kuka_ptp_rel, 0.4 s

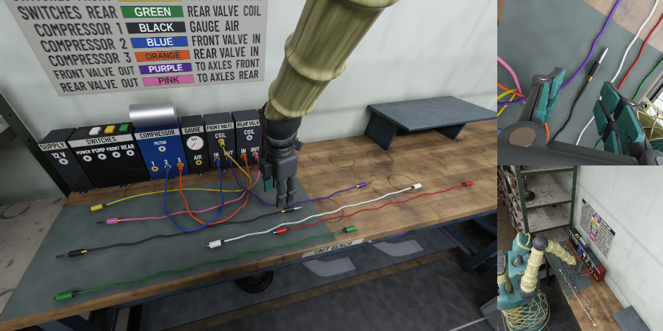R joints 166 -7 13 130 -3 -34 85, 538 -115 78, 4 -8 -100, -93 -38 -1, 54. Torso joints 514. Head -4 39. Camera 135 -6 500, 78 -5 -62, -7 -100 0

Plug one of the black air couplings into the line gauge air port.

PTP_REL {A1 -0.64, A2 -2.42, A3 -1.08, A4 1.84, A5 4.59, A6 1.92, A7 6.06}
GRIP(56.7)
